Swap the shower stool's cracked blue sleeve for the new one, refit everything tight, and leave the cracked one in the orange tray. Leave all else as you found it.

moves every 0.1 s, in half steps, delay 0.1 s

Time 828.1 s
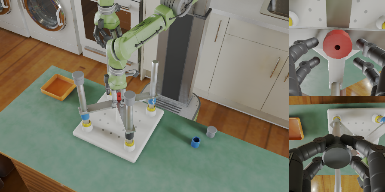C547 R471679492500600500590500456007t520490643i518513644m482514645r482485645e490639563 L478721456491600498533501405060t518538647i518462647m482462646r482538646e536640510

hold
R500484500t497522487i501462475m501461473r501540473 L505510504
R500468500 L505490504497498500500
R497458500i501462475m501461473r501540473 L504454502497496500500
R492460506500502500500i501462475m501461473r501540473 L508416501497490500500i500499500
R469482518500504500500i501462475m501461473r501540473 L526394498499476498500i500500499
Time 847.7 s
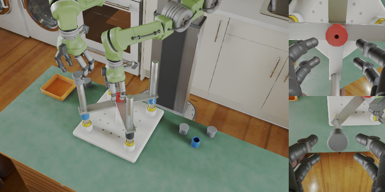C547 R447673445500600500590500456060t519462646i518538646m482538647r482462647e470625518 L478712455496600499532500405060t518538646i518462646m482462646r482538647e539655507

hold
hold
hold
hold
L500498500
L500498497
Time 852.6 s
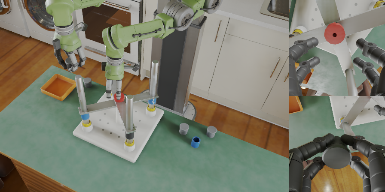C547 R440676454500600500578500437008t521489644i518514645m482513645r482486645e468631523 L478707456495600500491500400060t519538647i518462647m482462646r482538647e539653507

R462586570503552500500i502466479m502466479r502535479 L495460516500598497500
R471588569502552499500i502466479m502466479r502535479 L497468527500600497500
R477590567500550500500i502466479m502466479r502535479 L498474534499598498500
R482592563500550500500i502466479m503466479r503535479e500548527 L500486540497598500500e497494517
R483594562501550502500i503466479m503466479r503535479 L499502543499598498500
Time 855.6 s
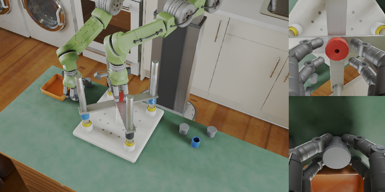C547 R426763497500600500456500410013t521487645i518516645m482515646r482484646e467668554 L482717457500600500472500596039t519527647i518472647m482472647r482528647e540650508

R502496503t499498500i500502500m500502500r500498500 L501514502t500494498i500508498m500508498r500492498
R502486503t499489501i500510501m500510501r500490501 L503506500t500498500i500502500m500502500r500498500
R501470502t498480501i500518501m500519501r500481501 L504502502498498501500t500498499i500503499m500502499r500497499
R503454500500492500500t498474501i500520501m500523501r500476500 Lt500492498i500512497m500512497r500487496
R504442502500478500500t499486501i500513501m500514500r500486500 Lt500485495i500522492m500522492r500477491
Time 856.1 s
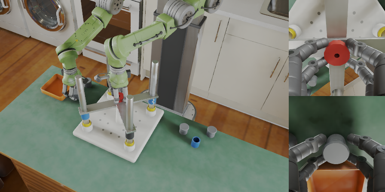C547 R426759497501600500456500410040t519472646i518528646m482527646r482472647e468668555 L482720457499600500471500596025t519521646i518479646m482478646r482523646e540651508

R503434500500454500500t500495500m500506500r500495500 Lt500488496i500517494m500519494r500481493
R502434499500426500500t500502500
R502436499503408500500 Lt499489496i500517493m500520493r500479493
R502438499503402500500 Lt499488495i500520491m500522491r500476491
R503438498500402500500 Lt499486494i500522490m500525490r500474490
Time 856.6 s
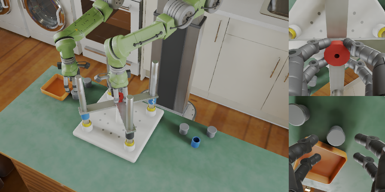C547 R426741496500600500520500402058t518463646i518537647m482537647r482463646e470661557 L482720457499600500471500596017t519516645i518483645m482480646r482521646e541651508

R503438498500400500500 Lr500474489
R504438495500400500500e499480496
R503440490500400500500e497482492
R502440489500400500500e496482488
R502440486500400500500e494478485
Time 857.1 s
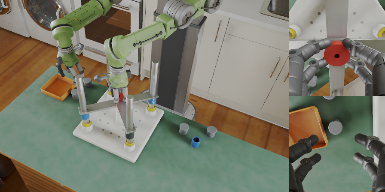C547 R426728495500600500584500445058t518463646i518537647m482537647r482463646e471656558 L482720457499600500471500596016t519516645i518484645m482480646r482521646e540652508

R504442482501402502500e494478482
R505444479501402502500e492480479
R505452484500416500500e491484482
R503462490500438500500e493490488
R503478498500464500500e496496491
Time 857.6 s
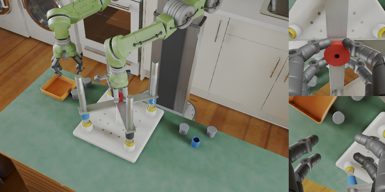C547 R426715490500600500597500523058t518463646i518537647m482537647r482463646e470651555 L482720457499600500471500596016t519516645i518484645m482480646r482521646e540652508

R503488500500484500500e497500492 L504498502500500500500
Re496500495
hold
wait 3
R507496502
R508496504
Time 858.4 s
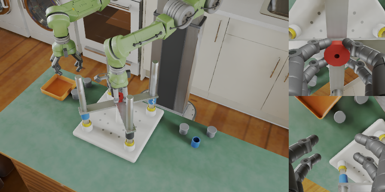C547 R426713490500600500594500533058t518463646i518537647m482537647r482463646e470651554 L482720457500600500471500596016t519516645i518484645m482480646r482521646e540652508

hold
hold
hold
L504498502500488500500t499488495i500519492m500523491r500476491
L504498502500474500500t499489495i500518492m500521491r500477491
L504498502500456500500t499490496i500517493m500521492r500478492
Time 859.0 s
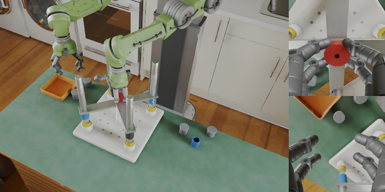C547 R426712490500600500594500533058t518463646i518537647m482537647r482463646e470651555 L482720457500600500468500595016t519516645i518484645m482480646r482521646e540652508

L504498502500436500500i500516493m500520492r500479492
L504498502498414501500t499491496m500520493
R504498502 L502498503498396501500m500519493
L502498503500386500500
L502498503501384502500
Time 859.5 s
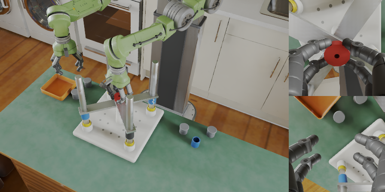C547 R426712490500600500594500533058t518463646i518537647m482537647r482463646e470651555 L482720457500600500414500551016t519516645i518484645m482480646r482521646e540655508

L502498503498382501500i500515494r500480493
L501498504498384501500
L501498504500384500500
L501498504500384500500e496506498
L498498504500384500500
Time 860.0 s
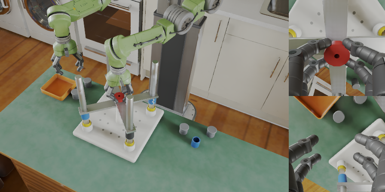C547 R427712490500600500594500533058t518463646i518537647m482537647r482463646e470651555 L483720457500600500407500463016t519516645i518483645m482480646r482521646e541659508

L498498504500386500500
L498498504500386500500
L497498502500386500500
L497498502500384500500
L496498501497384500500
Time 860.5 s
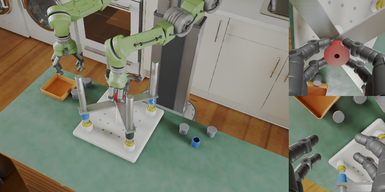C547 R427712490500600500594500533058t518463646i518537647m482537647r482463646e470651555 L483720457500600500482501402016t519516645i518483645m482479646r482521646e540661508

L496498501499384498500
L497498500500384500500
L496498498500384500500
L496498498498386501500
L498498497498386501500
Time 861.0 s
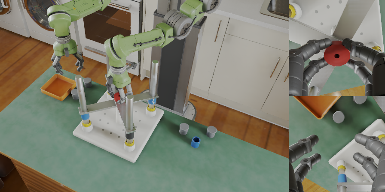C547 R427712490500600500594500533058t518463646i518537647m482537647r482463646e470651555 L483720457501600501575500433016t519516645i518483645m482480646r482521646e540665508

L498498497500384500500
L499498496500384500500
L500498497500386500500
L500498497500384500500
L500498497500384500500
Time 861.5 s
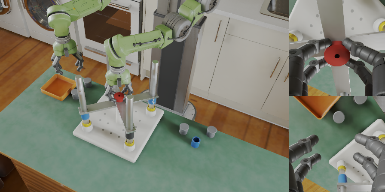C547 R426712490500600500594500533058t518463646i518537647m482537647r482463646e470651555 L482720458500600500596500527016t519516645i518484645m482480646r482521646e540668508

L503498498498384501500
L503498498498392501500
L504498499500430500500
L504498499
L504498499500494500500
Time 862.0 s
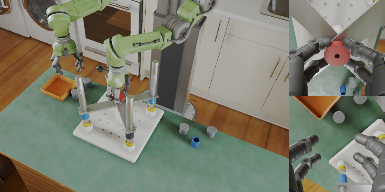C547 R426712490500600500594500533058t518463646i518537647m482537647r482463646e470651555 L482720457500600500538500592016t519516645i518484645m482480646r482521646e539669508

hold
hold
L504498499500502503500t499492497i500514494m500518494r500481493
L506498501498504504500t499497499i500508497m500511497r500487496
L507498500498506501500t499508501i500495500m500498500r500500499
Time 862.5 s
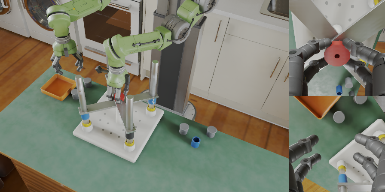C547 R426712490500600500594500533058t518463646i518537647m482537647r482463646e470651555 L482720457500600500536500593016t519516645i518484645m482480646r482521646e540670508

L507498500500510500500t499515501i500486501m500490500r500509500
L507500500500522500500t499516501i500484501m500488500r500511500
L506498501500538503500i500485501m500489501r500511501
L503498500501568502500t500504501i500493501m500495501r500505501
L503498500500594500500i500499500r500501500e498484497
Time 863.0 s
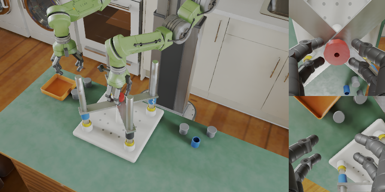C547 R426712490500600500594500533058t518463646i518537647m482537647r482463646e470651555 L483720457499600500550500586047t518532646i518469646m482469646r482531646e540670508

L501498502500608500500t500499500
L501498502500610500500m500501500
L501498502500612500500
L503498500498612501500
L504500502500612500500
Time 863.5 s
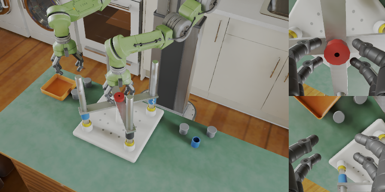C547 R426712490500600500594500533058t518463646i518537647m482537647r482463646e470650555 L483720457500600501599500514048t518532646i518467646m482468647r482532646e540667508

L504498502500610500500
L501496502500612500500
L501498502500612500500
L501500502500612500500
L503500500500610500500
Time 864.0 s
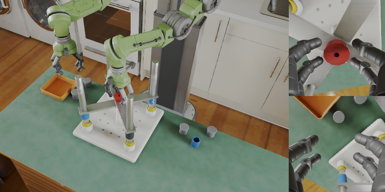C547 R426712490500600500594500533058t518463646i518537647m482537647r482463646e470650555 L483720457500600501565500424048t518532646i518467646m482468647r482532646e540664508

L503498500500612500500
L504498502500612500500
L502498503500612500500e500480500
L502498503500610500500
L502498503500610500500
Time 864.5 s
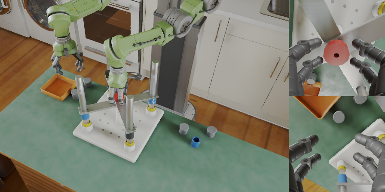C547 R426712490500600500594500533058t518463646i518537647m482537647r482463646e470650555 L483720457501600500464501407048t518532646i518467646m482468647r482532646e540660508

L503498500500612500500
L503498500500612500500
L503498500500610500500
L502498503501612502500
L502498503501612502500
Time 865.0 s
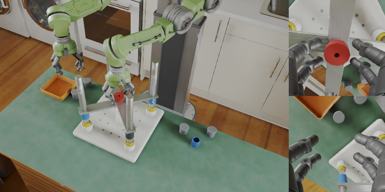C547 R426712490500600500594500533058t518463646i518537647m482537647r482463646e470650555 L483720457501600499405501468048t518532646i518467646m482468647r482532646e540658508

L504498502500612500500
L503498500498612501500
L503500500500612500500
L503500500500610500500
L503498500500610500500
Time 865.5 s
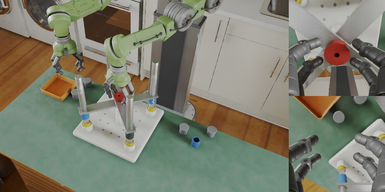C547 R426712490500600500594500533058t518463646i518537647m482537647r482463646e470650555 L483720457500600499422501562048t518532646i518467646m482468647r482532646e541655509

L504498502500604500500
L504498502500568500500e498482497
hold
L501498502
hold
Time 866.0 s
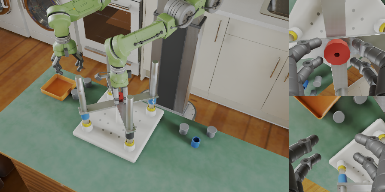C547 R426712490500600500594500533058t518463646i518537647m482537647r482463646e470650555 L483720457500600499479501598048t518532646i518467646m482468647r482532646e541651509

Lt500498500i500502500m500503499r500498500
Lt500492500i500508500m500509499r500492500
L503500500503494500500t500488500i500512500m500512500r500488500
L504500502503480500500t500489500i500512500m500511500r500489500
L504500502500462500500t500498499i500504499m500504499r500496499
L503500500500432500500t500494498i500509497m500509497r500491497
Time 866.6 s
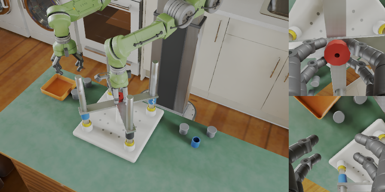C547 R426712490500600500594500533058t518463646i518537647m482537647r482463646e470650555 L483720457500600500470500595026t518521647i518478647m482479647r482522647e541651508

L501500502500406500500t500490496i500514495m500514495r500485495
L501498502500392500500t500491497i500512496m500512496r500487496
L503498500498388501500t500491498i500513496m500513496r500486496
L503498500498388501500t500491497i500515495m500515495r500485495
L503498500500388500500t500489496i500517494m500517494r500483494
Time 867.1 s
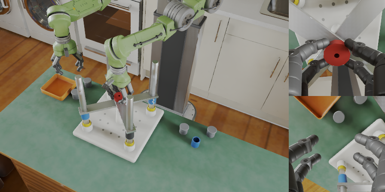C547 R426712490500600500594500533058t518463646i518537647m482537647r482463646e470650555 L483720457500600500413500549023t519519645i518480645m482481645r482519646e541655509

L501498502500388500500i500516494m500516494
L503498500500388500500
L503498500500388500500
L503498500500388500500
L503498500500388500500
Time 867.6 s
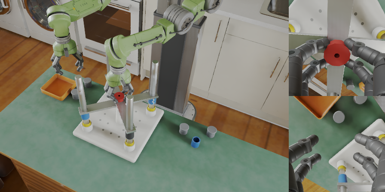C547 R426712490500600500594500533058t518463646i518537647m482537647r482463646e470650555 L483720457500600500411500454021t519519645i518481645m482482645r482519646e541659509

L503498500500390500500
L503498500500390500500
L503498500500388500500
L503498500500388500500
L503498500500388500500
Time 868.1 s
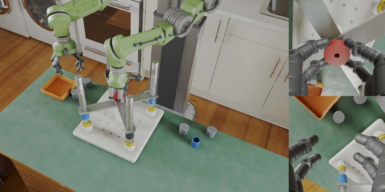C547 R426712490500600500594500533058t518463646i518537647m482537647r482463646e470650555 L482720457500600500489500401021t519518645i518481645m482482645r482519645e540662508

L503498500500388500500
L503498500500388500500
L503498500500388500500
L503498500500390500500
L504498502500388500500
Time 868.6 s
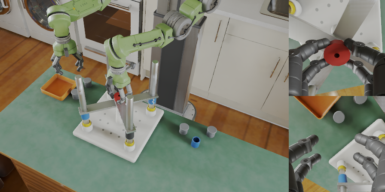C547 R426712490500600500594500533058t518463646i518537647m482537647r482463646e470650555 L482720457500600500577500436021t519518645i518481645m482482645r482519645e540665508

L504498502500388500500
L504498502500388500500
L504496502501388502500
L504498502500388500500
L504498502500388500500
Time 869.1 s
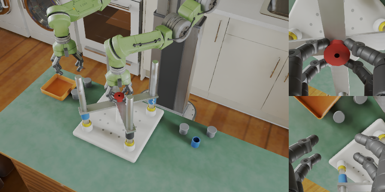C547 R426712490500600500594500533058t518463646i518537647m482537647r482463646e470650555 L483720457500600500596500529021t519518645i518481645m482482645r482519645e540668508

L504498502500388500500
L503498500498396501500
L501498502500432500500
L501496502500472500500
Lt499492497i501513496m501513495r501487495
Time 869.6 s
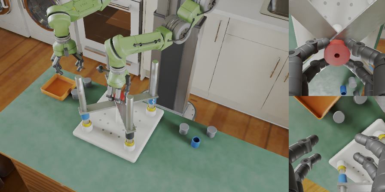C547 R426712490500600500594500533058t518463646i518537647m482537647r482463646e470650555 L483720457500600500539500592021t519518645i518481645m482482645r482519645e540670508

Lt499494498i501510497m501510497r501490497
Li501511496m501511496r501489496
L504498502i501510497m501510497r501490497
Lt500497499i500505499m500505499r500495499
L502498503498502501500t500499500i500501500m500501500r500499500
L502498503498504501500t500501500i500499500m500499500r500501500
L502498503500506500500t500502500i500499500m500499500r500501500
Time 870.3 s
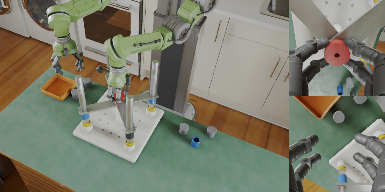C547 R426712490500600500594500533058t518463646i518537647m482537647r482463646e470650555 L483720457500600500537500593023t519519646i518480646m482481646r482520646e540670508

L501498502500516500500t500503500i500498500m500498500r500502500
L501498502500528500500t500503500i500498500m500498500r500503500
L504500502500552500500t500509500i500491500m500490500r500510500
L504500502500582500500t500509500i500491500m500490500r500511500e502486499
L503498500500604500500r500508500
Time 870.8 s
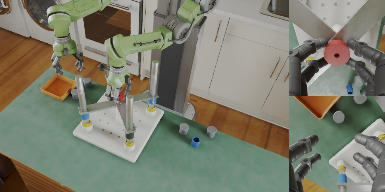C547 R426712490500600500594500533058t518463646i518537647m482537647r482463646e470650555 L483720457500600500562500578037t519527646i518474646m482475646r482526646e540669508

L503496500500610500500i500496500m500496500
L503498500500610500500
L503500500500610500500
L501500502500612500500
L502498503500612500500
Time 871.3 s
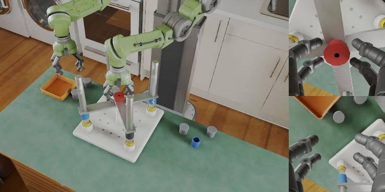C547 R426712490500600500594500533058t518463646i518537647m482537647r482463646e470650555 L483720457500600500600500503047t519531646i518468646m482469646r482532646e540667508

L501496502500610500500m500499500
L503498500500610500500
L504500502500610500500
L504498502500610500500
L503498500500610500500
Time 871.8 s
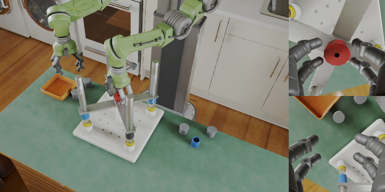C547 R426712490500600500594500533058t518463646i518537647m482537647r482463646e470650555 L483720457500600500558500418047t519531646i518468646m482468646r482532646e540664508

L501498502500612500500
L502498503500612500500
L501498502500612500500
L504500502500612500500
L503498500500612500500e499480498
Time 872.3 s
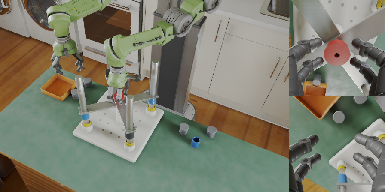C547 R426712490500600500594500533058t518463646i518537647m482537647r482463646e470650555 L482720457501600500464501407047t519531646i518468646m482468646r482532646e540661508

L503498500500610500500
L501498502500610500500
L502500503500610500500
L504498502500612500500
L504498502501610502500
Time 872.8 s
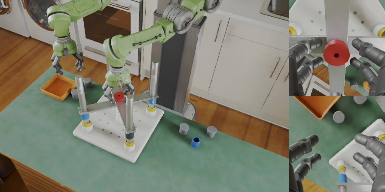C547 R426712490500600500594500533058t518463646i518537647m482537647r482463646e470650555 L482720457501600500401501488047t519531646i518468646m482468646r482532646e540657509

L503498500501610502500
L503498500500610500500
L503498500500612500500
L502498503500612500500
L501498502500612500500
